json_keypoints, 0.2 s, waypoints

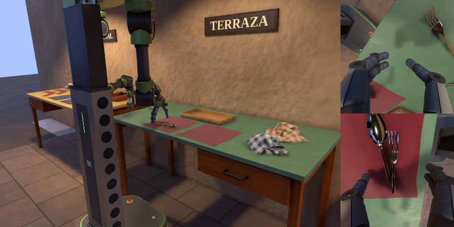R 394 21 858, 0 0 -100, -100 -2 0, 121, tips 0 -70 146, 12 68 147, -12 67 147. L 386 344 892, 0 0 -100, 80 60 0, 36, tips 0 27 145, 12 -26 147, -12 -25 147. Base. Camera -744 -1258 1355, 67 69 -26, 71 -70 -4
{"right": {"points": [394.7, 20.9, 977.7, 464.8, 22.0, 857.6, 324.1, 19.7, 857.8], "thumb": [0.0, -70.1, 145.9], "index": [11.5, 68.1, 147.5], "middle": [-11.5, 67.5, 147.4]}, "left": {"points": [385.8, 344.0, 1012.2, 408.2, 360.2, 892.2, 363.8, 326.8, 892.3], "thumb": [0.0, 27.1, 145.1], "index": [11.5, -25.9, 146.6], "middle": [-11.5, -25.3, 146.8]}, "base": [0.0, 0.0, 0.000]}

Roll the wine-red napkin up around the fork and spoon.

{"right": {"points": [393.2, 15.4, 978.1, 454.0, 16.3, 857.9, 331.9, 14.3, 858.2], "thumb": [0.0, -58.7, 145.3], "index": [11.5, 58.0, 146.8], "middle": [-11.5, 57.4, 146.8]}, "left": {"points": [384.5, 334.5, 1011.0, 405.8, 348.8, 890.9, 363.2, 318.9, 891.0], "thumb": [0.0, 25.0, 144.6], "index": [11.5, -23.7, 146.2], "middle": [-11.5, -23.1, 146.3]}}
